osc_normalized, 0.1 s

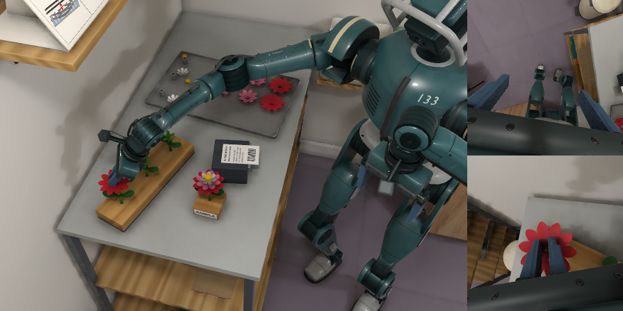R 692 -470 155, 45 -34 -83, -60 -80 0, 12. L 390 147 400, 0 0 -100, 0 -100 0, 110. Base. Camera 997 346 1197, -44 -47 -76, -73 68 0

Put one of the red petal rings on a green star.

[0.000, -0.002, -0.019, 0.000, 0.000, 0.000, 1.00, 0.000, 0.000, 0.000, 0.000, 0.000, 0.000, -1.00, 0.000, 0.000, 0.000]
